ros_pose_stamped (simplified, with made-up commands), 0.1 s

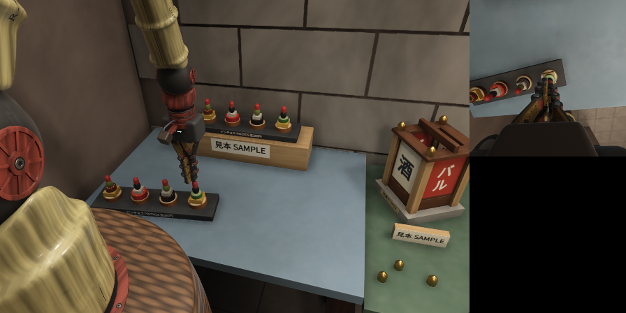R 538 111 124, 1 0 -100, 1 -100 0, 0. Base. Camera -76 -282 685, 75 32 -58, 36 -93 -5
pose: {position: {x: 0.5376, y: 0.1111, z: 0.1242}, orientation: {x: -1.000, y: -0.005, z: -0.003, w: 0.001}}
gripper: {position: 0.0000}
base: {forward: 0.0000, left: 0.0000, turn_left: 0.000}

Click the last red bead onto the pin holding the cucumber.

pose: {position: {x: 0.5376, y: 0.1111, z: 0.1200}, orientation: {x: -1.000, y: -0.005, z: -0.003, w: 0.002}}
gripper: {position: 0.0003}
base: {forward: 0.0002, left: 0.0000, turn_left: 0.000}
